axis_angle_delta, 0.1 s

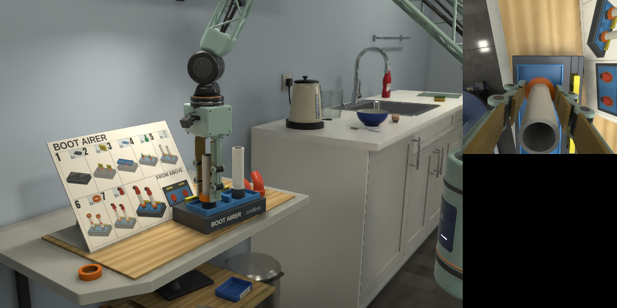R 762 -4 110, 0 0 -100, 73 -69 0, 51. Base. Camera 486 1211 518, 17 -96 -24, -99 -17 0

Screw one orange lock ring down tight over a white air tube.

rotation: 0.08 0.14 -0.99 0.1; gripper: 6.3
base: 0.0 0.0 0.0
